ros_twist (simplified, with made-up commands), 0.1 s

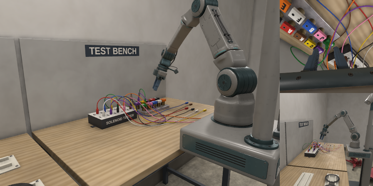R 583 -121 169, 29 22 -93, -77 63 -9, 34. Base. Camera -201 786 377, 70 -69 -20, -70 -71 -1

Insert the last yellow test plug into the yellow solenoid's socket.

twist: {linear: {x: -0.115, y: -0.129, z: 0.035}, angular: {x: -0.56, y: 0.27, z: 0.25}}
gripper: {position: 0.034}
cmd_vel: {linear: {x: 0.000, y: 0.000}, angular: {z: 0.00}}
